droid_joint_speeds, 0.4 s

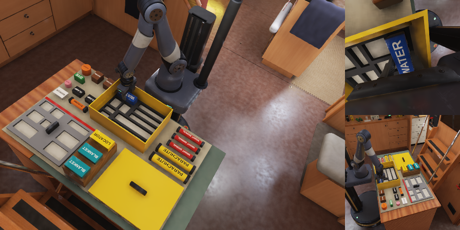R joints 34 33 127 -6 25 61, 257 -145 63, -9 1 -100, -100 -1 9, 42. Torso joints 553. Base. Camera 985 354 1191, -56 -16 -81, -52 83 19

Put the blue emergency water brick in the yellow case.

[0.00, 0.03, 0.00, -0.01, -0.03, 0.01, 0.69, 0.000, 0.000, 0.000, 0.000]
